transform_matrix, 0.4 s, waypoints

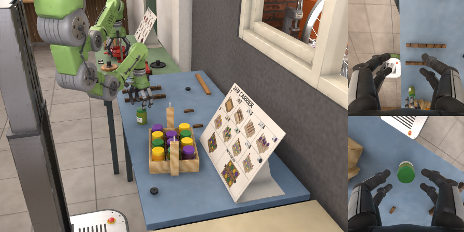R 351 190 106, 0 0 -100, -50 87 0, 66, tips 19 -41 146, 18 41 147, -18 41 147, -18 -41 147. L 296 568 239, 0 0 -100, 100 -1 0, 66, tips 19 41 147, 18 -41 146, -18 -41 146, -18 41 147. Base. Camera 157 -1266 841, 21 85 -48, 97 -24 -1
right matrix: -0.867 -0.498 -0.004 0.351 -0.498 0.867 -0.002 0.190 0.004 0.000 -1.000 0.106; gripper: 0.066; thumb: 0.019 -0.041 0.146; index: 0.018 0.041 0.147; middle: -0.018 0.041 0.147; ring: -0.018 -0.041 0.147
left matrix: 0.005 1.000 0.000 0.296 1.000 -0.005 0.002 0.568 0.002 0.000 -1.000 0.239; gripper: 0.066; thumb: 0.019 0.041 0.147; index: 0.018 -0.041 0.146; middle: -0.018 -0.041 0.146; ring: -0.018 0.041 0.147
base: 0.000 0.000 0.000

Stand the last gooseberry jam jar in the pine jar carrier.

right matrix: -0.868 -0.496 -0.003 0.351 -0.496 0.868 0.002 0.190 0.001 0.003 -1.000 0.098; gripper: 0.053; thumb: 0.019 -0.033 0.146; index: 0.018 0.033 0.147; middle: -0.018 0.033 0.147; ring: -0.018 -0.033 0.147
left matrix: 0.005 1.000 0.000 0.296 1.000 -0.005 0.001 0.568 0.001 0.000 -1.000 0.239; thumb: 0.019 0.041 0.146; index: 0.018 -0.042 0.146
